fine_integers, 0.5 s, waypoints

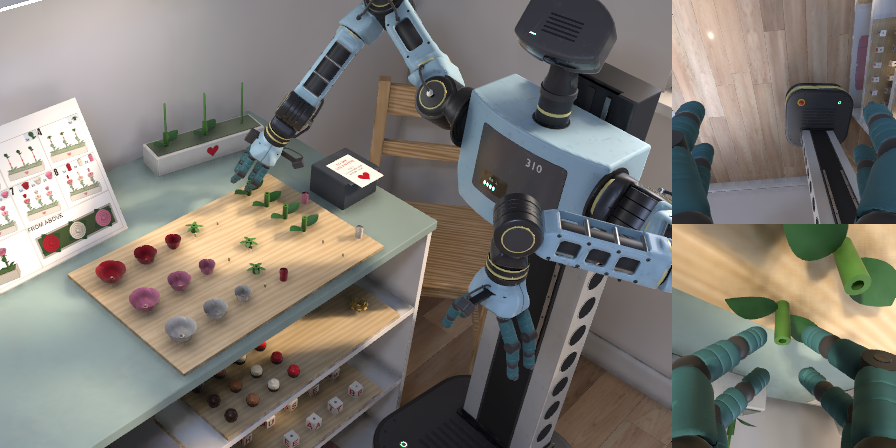R 305 -592 856, 35 -36 -87, 72 69 0, 24, tips 19 -20 130, 19 21 131, -19 20 131, -19 -20 131. L 447 233 1087, 0 0 -100, 0 -100 0, 112, tips 19 66 131, 19 -66 131, -19 -66 131, -19 66 131. Base. Camera 1291 760 2012, -55 -57 -61, -76 64 8
30485,-59157,85565,10375,24353,-2792,2417,1858,-1979,13045,1857,2058,13086,-1857,1962,13066,-1857,-1966,13058,44704,23303,108686,-31414,-2,40,11170,1856,6611,13104,1857,-6607,13105,-1857,-6607,13105,-1857,6614,13101,0,0,0

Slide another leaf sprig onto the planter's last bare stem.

30344,-59271,85480,10402,24356,-2784,2409,1858,-2028,13035,1857,2112,13100,-1857,1925,13064,-1857,-1917,13057,44706,23294,108680,-31419,-2,24,11170,1857,6611,13104,1857,-6607,13105,-1857,-6607,13105,-1857,6614,13101,-1,-12,3
